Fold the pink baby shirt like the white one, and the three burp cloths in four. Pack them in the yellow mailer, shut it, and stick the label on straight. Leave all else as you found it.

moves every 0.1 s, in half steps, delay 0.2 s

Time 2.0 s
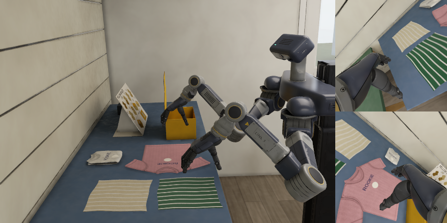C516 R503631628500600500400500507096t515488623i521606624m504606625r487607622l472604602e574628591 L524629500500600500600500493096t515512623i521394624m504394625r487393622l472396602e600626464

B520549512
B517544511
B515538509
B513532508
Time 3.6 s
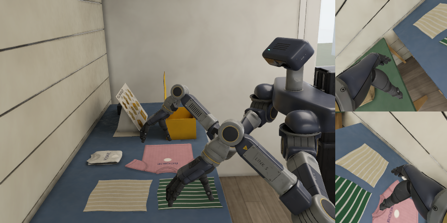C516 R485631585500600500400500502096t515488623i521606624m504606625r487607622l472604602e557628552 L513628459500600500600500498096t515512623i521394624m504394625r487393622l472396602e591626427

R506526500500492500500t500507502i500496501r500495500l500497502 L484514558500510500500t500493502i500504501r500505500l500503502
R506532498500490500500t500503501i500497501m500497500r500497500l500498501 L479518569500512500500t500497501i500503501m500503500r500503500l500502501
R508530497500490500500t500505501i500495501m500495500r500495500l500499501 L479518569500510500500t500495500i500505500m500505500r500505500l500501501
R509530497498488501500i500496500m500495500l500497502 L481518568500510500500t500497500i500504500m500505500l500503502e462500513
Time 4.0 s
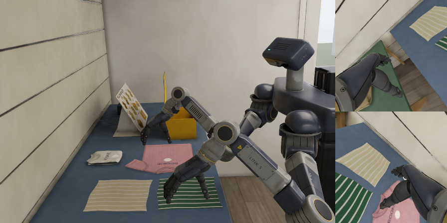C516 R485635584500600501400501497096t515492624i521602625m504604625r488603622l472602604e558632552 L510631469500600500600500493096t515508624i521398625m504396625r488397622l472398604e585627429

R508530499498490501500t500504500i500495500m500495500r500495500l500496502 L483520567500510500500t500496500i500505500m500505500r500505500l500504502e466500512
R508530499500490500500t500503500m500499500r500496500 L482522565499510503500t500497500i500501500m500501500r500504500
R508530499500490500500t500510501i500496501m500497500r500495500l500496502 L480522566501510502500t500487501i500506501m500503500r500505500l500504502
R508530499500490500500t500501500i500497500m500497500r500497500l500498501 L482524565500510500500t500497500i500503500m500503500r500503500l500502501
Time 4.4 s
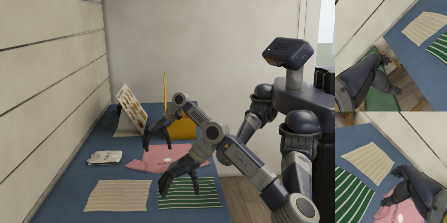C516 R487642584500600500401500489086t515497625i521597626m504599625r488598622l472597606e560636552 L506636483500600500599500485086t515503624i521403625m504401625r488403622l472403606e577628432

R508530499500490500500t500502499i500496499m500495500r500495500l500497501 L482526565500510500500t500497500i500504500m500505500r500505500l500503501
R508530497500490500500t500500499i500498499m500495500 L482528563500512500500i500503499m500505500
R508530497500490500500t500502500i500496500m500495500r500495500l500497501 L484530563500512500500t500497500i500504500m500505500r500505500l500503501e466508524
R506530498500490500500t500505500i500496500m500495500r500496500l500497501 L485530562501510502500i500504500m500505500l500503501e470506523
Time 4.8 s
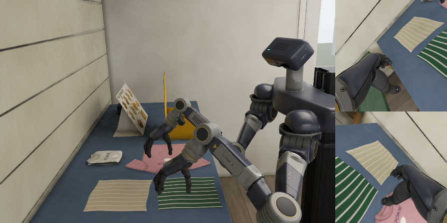C516 R488649583500600500402500481077t515501624i521592625m504594625r488592622l472593608e563641553 L501642497500600500597499477076t515498625i521408626m504406625r488408622l472407608e568630437

R506528498498490501500i500494500m500495500r500495500l500495501 L485532560501510502500t500497500i500505500m500505500r500505500l500505501
R508530499498490501500m500495500e511512501 L485536560500510500500t500497500m500505500l500504501
R508530499500490500500t500504500i500495500m500495500r500495500l500495501 L485538560500510500500i500505500m500505500r500505500l500505501
R508530499500490500500t500504500i500496500m500495500 L486538558501510502500t500497500m500505500l500503500
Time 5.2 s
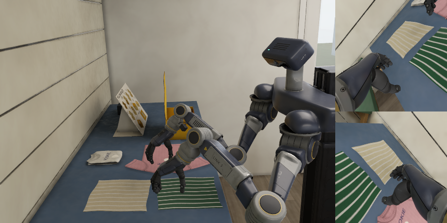C516 R489656582500600500404500473066t515506625i521586625m504588625r488587622l472588609e565644553 L497650510501600500595499469066t515494625i521414625m504412625r488413622l472412609e561632443

R508530499500490500500t500504500i500495500m500495500r500495500l500495500 L487542555501510502500t500497500i500505500m500505500r500505500l500505500
R508530497500490500500t500504500m500495500 L487544555500510500500i500504500m500505500
R508530497500490500500t500504500i500495500m500495500r500495500l500496500 L488546553500510500500t500493500i500505500m500505500r500505500l500504500
R508530497500490500500t500504500m500496500 L490548550501512502500t500497500m500504500e484516527
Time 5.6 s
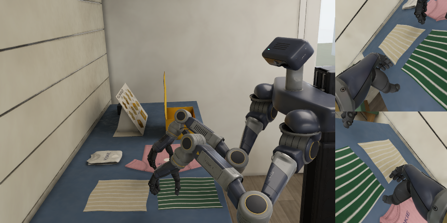C516 R490662582500600500406500467058t515509625i521582625m504582625r488582622l472583609e567647554 L494658521500600500593500463058t515492625i521418625m504418625r488418622l472417609e558635448

R508528497498490501500t500504500 L492546545501510502500t500497500e487514524
R506516500t500502500 L495528527501506502500t500496500
R503504501t500511499i500494500m500497500 L499508511t500492499i500504500m500502500
Rt500502500i500499500m500499500 Lt500498500i500501500m500501500
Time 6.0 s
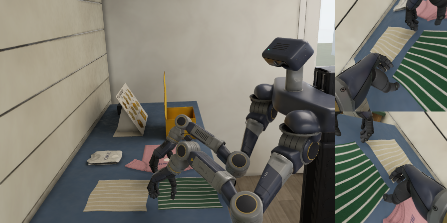C516 R491668581500600500408500460048t515514625i521578625m504578625r488578622l472580610e569651556 L491668531500600500590500456049t515487625i521422625m504422625r488422622l472420609e554639454

Ri500501500 Lt499500500
Rm500501500 Lm500499500
hold
R503498503 L503498501
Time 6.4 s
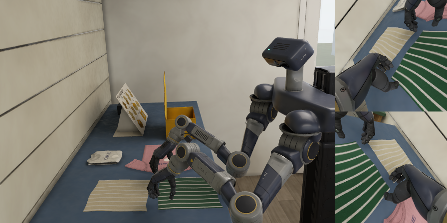C516 R491669581500600500408500460045t515517625i521577625m504577625r488578622l472580610e569651556 L491668531500600500590500456046t515484625i521423625m504423625r488422622l472420609e554639454

hold
hold
L503498501
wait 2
R503510501 L503510501
R504522501 L503522503
R504530501 L504528501
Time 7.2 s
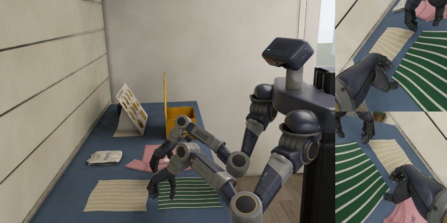C516 R491669581500600500408500460045t515517625i521577625m504577625r488578622l472580610e570652556 L492668531500600500590500456046t515484625i521423625m504422625r488422622l472420609e554640454

R504528501e513510500 L504528501
R504528501e513508500 L503528501
R504524501 L503526501
R504516501 L503516503
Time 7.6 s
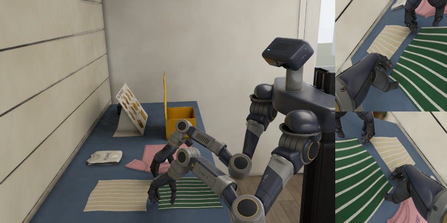C516 R492675581500600499408500460045t515517625i521577625m504577625r488578622l472580610e573655556 L492675531500600500590500456046t515484625i521423625m504422625r488422622l472420609e556643455

L503504501
Lt501500500
Li500499500
hold
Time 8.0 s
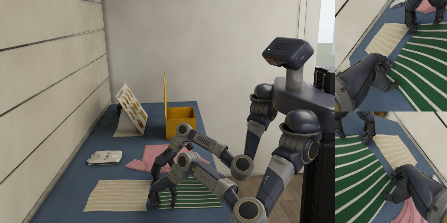C516 R492678581500600500408500460045t515517624i521577625m504577625r488578622l472580610e574656557 L492678531500600500590500456046t515484625i521423625m504422625r488422622l472420609e557644455

R501504502 L503504501
R501506502 L503506501
Li501499500
hold
hold
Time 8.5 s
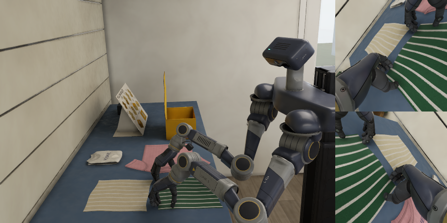C516 R492678581500600500408500460046t515516624i521577625m504577625r488578622l472580610e574656557 L492678531499600500590501456046t515483624i521422625m504422625r488422622l472420609e557644455

Rt500505500i500498500m500499500r500494500l500494500 Lt501494499i500503500m500501500r500506500l500506500
Rt501517497i500492499m500496499 Lt502482497i499509499m500505499
Rt502528493i500486498m500492498 Lt503470492i499516497m500508498
Rt502527492i500486497m500492498r500497500l500497500 Lt502472492i499516497m500509498r500504500l500503500
Rt501511497i500491498m500494499r500495500l500495500 Lt500488497i500510498m500507499r500505500l500505500
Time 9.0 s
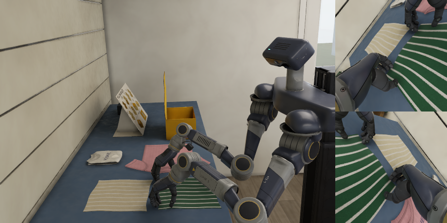C516 R492678581500600499408500460026t516531622i521571625m504573624r488573622l472575610e574656557 L492678532499600501590501455024t516467622i521429624m504427624r488427622l472425609e557644455

Rt498478506i500509502m500505502r500503500l500503500 Lt498524506i500490502m500495502r500497500l500497500
Rt498475507i500514503 Li500484503
Ri500515503 Li500483503
Rt499488501i500512501 Lt499511501i500487501
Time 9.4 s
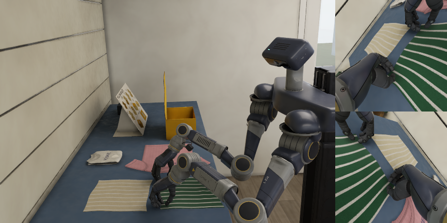C516 R492678581500600499408499460027t516529623i521570625m504573625r488573622l472575610e574656557 L492678532499600501590501456027t516471623i521430624m504427625r488427622l472425609e557645455

Rt499490501i500501500 Lt499508501i501490501
R501500502500500500500t499490501i500496500 L501500502500500500500
Rt499491501i500495500 Lt499508501i501493501
hold
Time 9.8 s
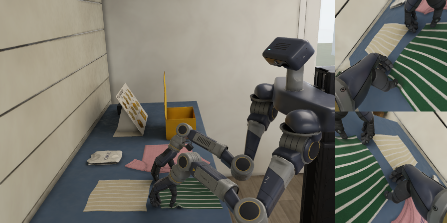C516 R492678580500600499408500460042t515520624i521578626m504575626r488575622l472577610e574656557 L492678532499600501590501456042t515480624i521421626m504425626r488425622l472423609e557644455

Li500499500
Li499500500
R509500501t500507500i500493500m500495500r500495500l500494500 L503498503i499501500
R519494500500504500500t500512500l500491500 L508494506497496499500t500502500i499502500
R527488499500506500500t500501500i500502500m500501500r500502500l500502500 L511490509497492499500t500501500i500503500
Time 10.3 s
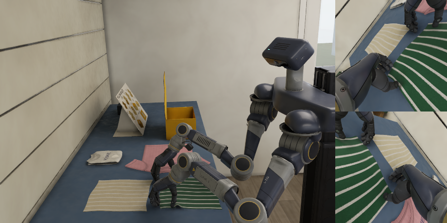C516 R492678580500600499408500460044t515516625i521575626m504575626r488575622l472577610e574656556 L492677532499600501590501456045t515483625i521420626m504425626r488425622l472423609e557644455

R531486498501506502500 L512486511500492500500t500497500i500504500
R528492497500506500500 L511490509500494500500
R523504499 L510504509
R515512499 L507512508t500498500
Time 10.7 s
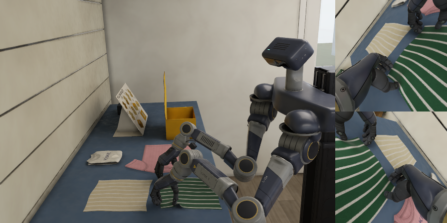C516 R497676580499600500407499464038t515521625i521574626m504574626r488575622l472575610e578657555 L494676533500600500591500459045t515484625i521423626m504425626r488425622l472423609e556644456

R508514499 L504512505
R504508501 L503508501
R503504501 Li500501500
hold
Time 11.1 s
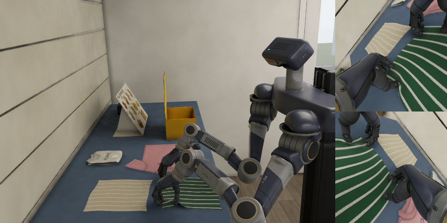C516 R500678579500600500406500465042t515518625i521575626m504575625r488576622l472577610e582659555 L495677534500600500592500461041t515481625i521425626m504425625r488425622l472423609e556645457

Rm500501500 Li500501499
Rt500504499i500497499m500499499r500493500l501494500 Lt500496499i500504499m500501499r500506500l500506500
Rt501511498i500493499m500497499l501493500 Lt501491498i500506499m500502499
Rt501518496i500490498m500495499 Lt501486497i500507499m500504499
Rt502519495i500490498m500495499 Lt501485497i500508499m500504500
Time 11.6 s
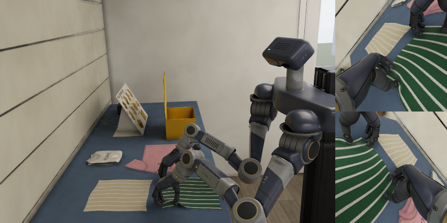C516 R500678579500600500406500465037t515522624i521573625m504574625r488571622l473573610e582659555 L495678534500600500592500461036t515478624i521428625m504426625r488429622l472428609e557645457

Rt502523493i499487497m500493499r500498500l500498500 Lt502481495i500511498m500506499r500502500l500502500
Rt501513496i499491498m500494499r500496500l500497500 Lt502484495i500511498m500506499r500503500l500503500
Rt500510497i500492498m500494499r500495500l500496500 Lt501485495i500511498m500507499r500505500l500505500
Rt500501501i500496500m500496500r500495500l500495500 Lt500495499i500506499r500505500l500505500
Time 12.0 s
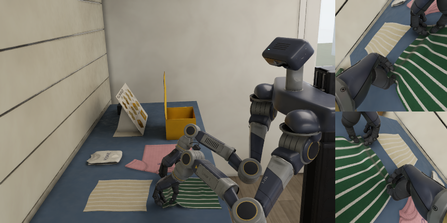C516 R500678579500600500406500465002t517546618i520560623m504566623r488567622l473569610e582660555 L495678534500600500592500461006t517457619i521439623m504433624r488432622l472430609e557646457

Rt500500501r500496500l500495500 Lt499500501i500502500m500504500r500505500l500505500
Rt499497502i500498500r500496500l500496500 Lt499505503i500500501m500502501r500504500l501505500
Rt500502500i500496499m500497500r500496500l500496500 Lt499503502i500501500r500504500
Rt500500501i500497500 Lt499503502i500501500m500501500r500503500l500503500
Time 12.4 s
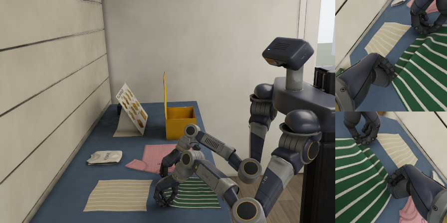C516 R500678579500600500406500465001t517545619i521558623m504563623r488562622l473563610e582659555 L495678534500600500592500460000t517454619i521443623m504438624r488438622l472437609e557646457

Rt501508497i500493498m500496499r500498500 Lt500496499i500504499m500503500r500503500l500502500
Rt501513494i500490497m500495499r500498500l500498500 Lt501493498i500505499m500504500l500502500
Rt502522488i499485494m500493498r500498500 Lt502484493i499509497m500506499r500502500
Rm500493498r500498500l500498500 Lt503480490i499512495m500507498r500502500l500502500
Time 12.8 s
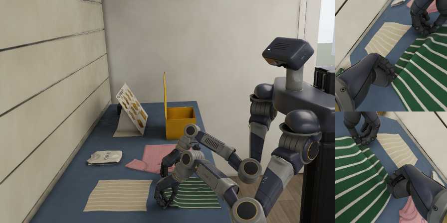C516 R500678580500600500406500465000t517548619i521556623m504558623r488558622l473561610e582659555 L495678534500600500592500460000t516454620i521445623m504440624r488442622l472440609e557645457

Rt504518490i499485494r500498500l500498500 Lt504477487i499515493m500507497r500502500l500502500
Rt504518490i499483493m500495499r500497500l500497500 Li499517493m500506498r500502500l500503500
Lt500513506i500497502m500498503r500499500l500499500
Rt504516491i499483493r500497500l500497500 Lt501507504i500499501m500497502r500501500l500501500
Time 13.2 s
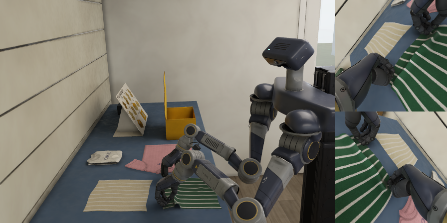C516 R500678580500600500406500465000t515552617i521556624m504554622r488556622l472558610e582659555 L495678534500600500592500461000t515449618i521444624m504445623r488444622l472442609e557645457

Rt505519489i501481492m501494498 Lt502494499i500506498m500501500r500502500l500502500
Ri502480492 Lt500501502i500502501m500504501r500505500l500505500
Rt501488507i504500501m500502503r500497500l500496500 Lm500503501r500505500l500505500
Rt501491506i505497501m500499502r500495500l500494500 Lt500502502i500503501m500503501r500505500l500505500
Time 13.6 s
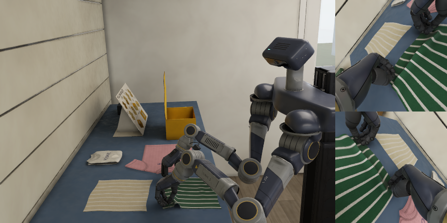C516 R500678579500600500406500465000t514552618i516557624m504553623r488553622l472555610e582659555 L495678534500600500592500461000t515454622i521444624m504445624r488446622l472444609e557645457

Ri504496501m500498502r500495500 Lt500497501i500505500m500505500r500505500l500505500
Rt500498503i501494500m500496500 Li500506499m500505500
Rt500502501i500494499m500495500 Lt501495500i500507499m500505500
Rt500504500i500493499m500495500 Lt502484495i499510497m500506498
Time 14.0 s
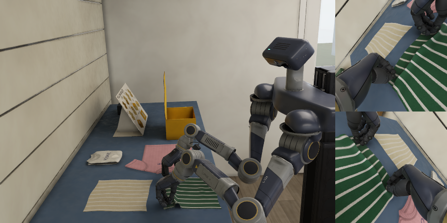C516 R500678580500600500406500465000t515543624i521554626m504552625r488548622l472549610e582659555 L495677534500600500592500461000t514458625i521448626m504450626r488452622l472451609e557645457

Rt501508498m500498499r500499500 Lt504468486i498518492m501509495
Rt503523490i498486494m501494496 Lt507456475i497525487m501512493
R503504501500500500500t505537480i497479490m501491494
Rt506539477i498477488m501489494 Lt507460476
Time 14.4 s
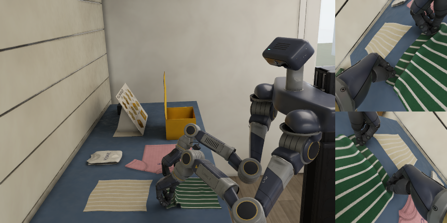C516 R500678579500600500406500465000t514545625i521552626m504549625r488547622l472549610e582659555 L495677534500600500592500460000t514453624i521448626m505453625r488453622l472451609e556645457

Ri498476488 Lt507461477
Rt507535479
Rt507534479
hold
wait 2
